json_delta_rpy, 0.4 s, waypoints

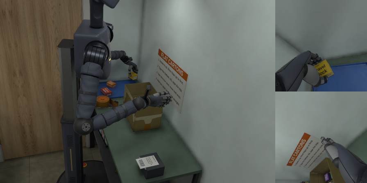R 410 -48 383, 3 100 -4, 95 -4 -32, 30, tips 56 104 74, 27 143 97, 4 154 102, -18 145 98, -40 125 83. L 291 711 115, 10 -18 -98, -78 -63 3, 44, tips 16 -17 125, 21 -76 125, 4 -76 125, -13 -76 122, -28 -90 109. Base. Camera 224 -1395 1153, 5 87 -50, 100 -1 8

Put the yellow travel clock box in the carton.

{"right": {"position": {"x": 0.0, "y": -0.1, "z": 0.0}, "thumb": {"thumb_x": 0.6, "thumb_y": 0.4, "thumb_z": 0.2}, "index": {"index_x": 0.1, "index_y": 0.0, "index_z": 0.0}, "middle": {"middle_x": -0.2, "middle_y": 0.0, "middle_z": 0.0}, "ring": {"ring_x": -0.1, "ring_y": 0.0, "ring_z": 0.0}, "little": {"little_x": 0.0, "little_y": 0.2, "little_z": 0.0}}, "left": {"position": {"x": 11.1, "y": -108.5, "z": 79.2}, "rotation": {"roll": -4.8, "pitch": -8.1, "yaw": -23.7}, "grip": 0.31, "thumb": {"thumb_x": -0.1, "thumb_y": -13.3, "thumb_z": -2.0}, "index": {"index_x": -0.1, "index_y": 8.4, "index_z": -1.1}, "middle": {"middle_x": 0.1, "middle_y": 3.8, "middle_z": -0.7}, "ring": {"ring_x": 0.3, "ring_y": 2.1, "ring_z": -0.4}, "little": {"little_x": 0.1, "little_y": -0.1, "little_z": 0.1}}}
